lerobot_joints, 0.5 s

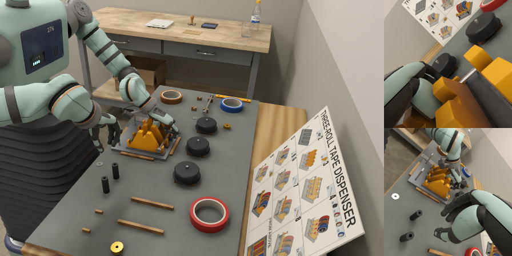R joints 51 84 -42 115 127 -68 -16, 435 -248 170, 0 -1 -100, 31 95 -1, 22, tips 12 22 105, 20 56 105, 5 56 105. L joints 44 14 -46 100 31 -106 95, 514 3 39, 15 -2 -99, -99 -4 -15, 12, tips 14 -21 91, 15 -56 92, 5 -36 60. Torso joints 237. Base. Camera 775 -786 621, -18 82 -54, 97 25 5
{"right_j1.pos": 51.0, "right_j2.pos": 84.0, "right_j3.pos": -42.0, "right_j4.pos": 115.1, "right_j5.pos": 127.5, "right_j6.pos": -67.5, "right_j7.pos": -16.4, "right_grip.pos": 27, "right_thumb_x.pos": 12.2, "right_thumb_y.pos": 21.8, "right_thumb_z.pos": 104.7, "right_index_x.pos": 19.6, "right_index_y.pos": 56.5, "right_index_z.pos": 105.1, "right_middle_x.pos": 4.9, "right_middle_y.pos": 55.6, "right_middle_z.pos": 105.1, "left_j1.pos": 44.0, "left_j2.pos": 13.7, "left_j3.pos": -46.2, "left_j4.pos": 99.8, "left_j5.pos": 30.9, "left_j6.pos": -106.4, "left_j7.pos": 95.1, "left_grip.pos": 15, "left_thumb_x.pos": 14.3, "left_thumb_y.pos": -21.1, "left_thumb_z.pos": 90.7, "left_index_x.pos": 14.6, "left_index_y.pos": -55.9, "left_index_z.pos": 91.7, "left_middle_x.pos": 5.2, "left_middle_y.pos": -36.1, "left_middle_z.pos": 59.7, "t1.pos": 237.0, "forward.pos": 0.0, "left.pos": 0.0, "turn_left.pos": 0.0}

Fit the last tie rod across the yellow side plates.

{"right_j1.pos": 51.0, "right_j2.pos": 84.0, "right_j3.pos": -42.0, "right_j4.pos": 115.1, "right_j5.pos": 127.5, "right_j6.pos": -67.5, "right_j7.pos": -16.4, "right_grip.pos": 26, "right_thumb_x.pos": 11.9, "right_thumb_y.pos": 21.1, "right_thumb_z.pos": 104.7, "right_index_x.pos": 19.6, "right_index_y.pos": 56.6, "right_index_z.pos": 105.1, "right_middle_x.pos": 4.9, "right_middle_y.pos": 55.7, "right_middle_z.pos": 105.1, "left_j1.pos": 45.9, "left_j2.pos": 11.9, "left_j3.pos": -40.7, "left_j4.pos": 104.6, "left_j5.pos": 37.0, "left_j6.pos": -116.5, "left_j7.pos": 94.7, "left_grip.pos": 15, "left_thumb_x.pos": 14.3, "left_thumb_y.pos": -22.4, "left_thumb_z.pos": 90.6, "left_index_x.pos": 14.5, "left_index_y.pos": -55.7, "left_index_z.pos": 91.7, "left_middle_x.pos": 5.2, "left_middle_y.pos": -36.4, "left_middle_z.pos": 62.3, "t1.pos": 237.1, "forward.pos": -0.1, "left.pos": 0.0, "turn_left.pos": 0.0}
